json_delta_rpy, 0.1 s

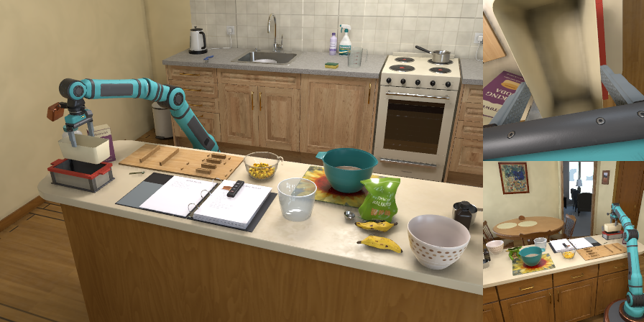R 867 -141 1108, 0 0 -100, 100 8 0, 99. Base. Camera 2086 1356 1851, -78 -45 -44, -49 87 -4

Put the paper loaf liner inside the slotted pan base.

{"arm": {"position": {"x": 3.3, "y": -3.1, "z": -7.7}, "rotation": {"roll": 0.1, "pitch": 0.1, "yaw": 0.2}, "grip": 0.89}}
